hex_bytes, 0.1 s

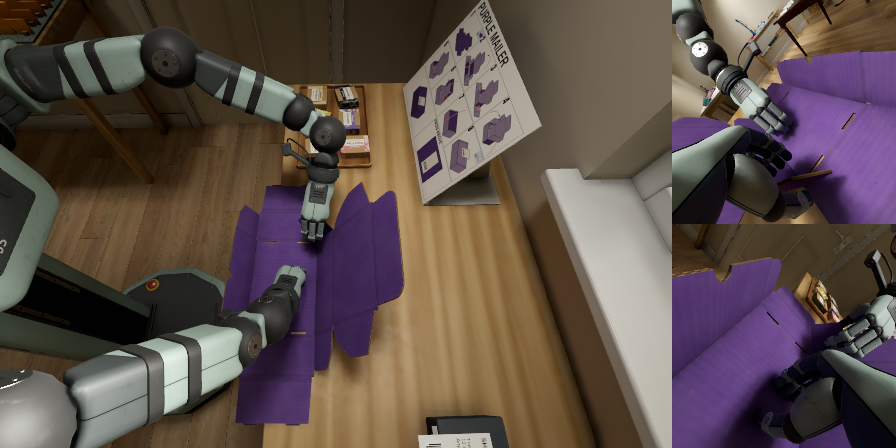R -99 682 208, 0 100 0, 17 0 99, 29, tips 13 19 104, 17 60 105, 4 61 105, -10 61 102. L -55 642 348, -7 100 -4, 15 5 99, 38, tips 13 -15 104, 17 -65 105, 3 -66 105, -10 -64 102. Base. Camera 1476, 0 88 48, 100 0 0

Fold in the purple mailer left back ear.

8008008008008008009428008008008008008008008008008008008008217D982F80080080096B8007D37FE80082F80080082B7FD80082F801800800800
